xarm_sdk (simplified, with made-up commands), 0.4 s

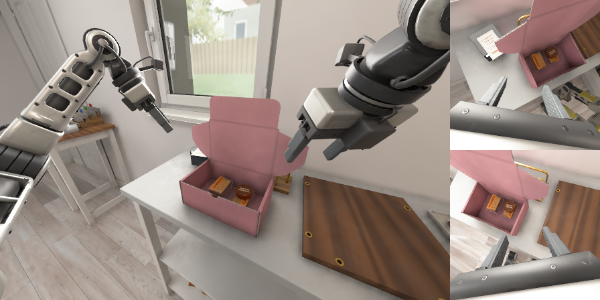R 411 -25 1110, 44 23 -87, 47 -88 0, 69. L 469 354 1111, 35 -35 -87, -70 -72 0, 70. Base. Head 21 26. Camera 125 33 1236, 84 33 -44, 36 -93 0
right.set_servo_cartesian([411.0, -25.3, 1110.1, -179.8, -29.8, 27.7])
right.set_gripper_position(532)
left.set_servo_cartesian([468.6, 354.2, 1110.8, 179.7, -29.7, -44.0])
left.set_gripper_position(541)
base.move(0.0, 0.0, 0.0)
head.move(21.2, 25.9)

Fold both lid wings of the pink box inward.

right.set_servo_cartesian([491.9, -34.2, 1107.4, -179.6, -28.6, 27.6])
right.set_gripper_position(555)
left.set_servo_cartesian([543.9, 353.3, 1108.8, 179.8, -28.4, -42.4])
